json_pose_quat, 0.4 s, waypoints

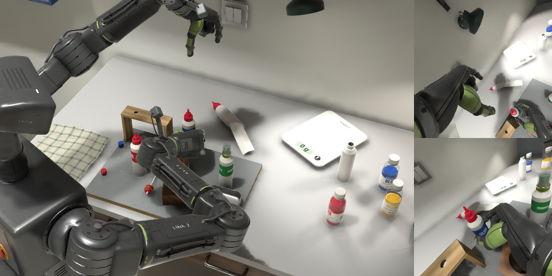R 557 40 96, 56 64 -53, 75 -66 0, 19, tips 15 23 124, 15 69 125, 6 45 63, -10 42 57, -22 41 51. L 612 33 370, 0 0 -100, -100 7 0, 54, tips 15 1 124, 15 -93 125, 6 -44 74, -10 -40 66, -21 -39 60. Base. Camera -291 -846 1187, 53 51 -67, 69 -72 0
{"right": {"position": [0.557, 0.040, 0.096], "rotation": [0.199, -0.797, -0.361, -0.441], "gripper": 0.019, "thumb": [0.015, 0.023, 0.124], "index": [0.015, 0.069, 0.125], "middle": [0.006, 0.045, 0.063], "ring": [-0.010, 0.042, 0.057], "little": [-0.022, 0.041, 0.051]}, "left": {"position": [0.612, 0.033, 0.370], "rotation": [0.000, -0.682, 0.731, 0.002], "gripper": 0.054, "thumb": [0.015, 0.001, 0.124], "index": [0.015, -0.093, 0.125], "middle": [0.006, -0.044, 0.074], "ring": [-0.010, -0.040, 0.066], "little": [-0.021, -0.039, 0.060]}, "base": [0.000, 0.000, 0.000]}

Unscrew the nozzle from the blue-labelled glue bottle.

{"right": {"position": [0.560, 0.021, 0.101], "rotation": [0.198, -0.799, -0.362, -0.438], "gripper": 0.005, "thumb": [0.016, 0.042, 0.119], "index": [0.018, 0.051, 0.120], "ring": [-0.009, 0.041, 0.057], "little": [-0.022, 0.042, 0.050]}, "left": {"position": [0.598, 0.034, 0.325], "rotation": [0.001, -0.530, 0.848, 0.002], "gripper": 0.027, "thumb": [0.015, -0.019, 0.124], "index": [0.015, -0.074, 0.125], "ring": [-0.010, -0.040, 0.067]}}
